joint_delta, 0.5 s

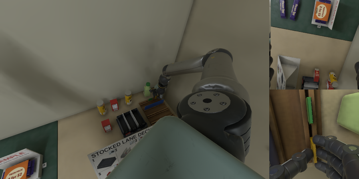R joints 60 80 -102 78 -40 0 111, 400 -636 45, 14 -6 -99, 92 -36 15, 2, tips 0 -10 145, 23 7 146, 0 10 146, -23 7 146. L joints 144 29 -134 94 -76 45 -53, 541 241 517, 0 0 -100, 97 -26 0, 126, tips 0 76 145, 23 -74 147, 0 -74 147, -23 -74 147. Torso joints 923. Base. Head -46 47. Camera 110 -59 799, 47 -48 -74, -72 -70 0

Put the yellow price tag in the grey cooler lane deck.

R511517510521482492496498t500509496i500496499m500495498r500497499 L500501500501500500500500 B500500500
